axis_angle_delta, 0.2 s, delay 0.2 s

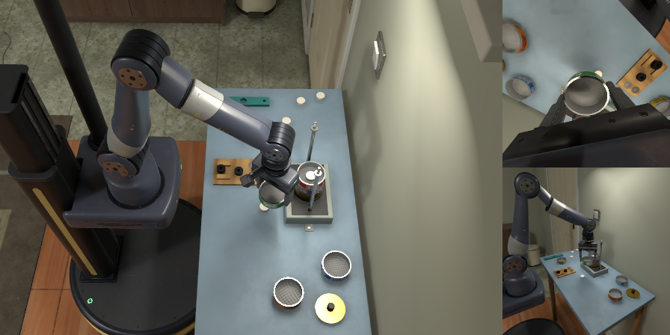R 447 -83 145, 1 0 -100, -80 59 -1, 75. Base. Camera 390 -737 1284, 0 54 -84, 100 2 1

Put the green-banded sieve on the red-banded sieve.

position: 3.2 5.9 7.1; rotation: 0.99 0.12 0.11 0.3; gripper: 6.6
base: 0.0 0.0 0.0
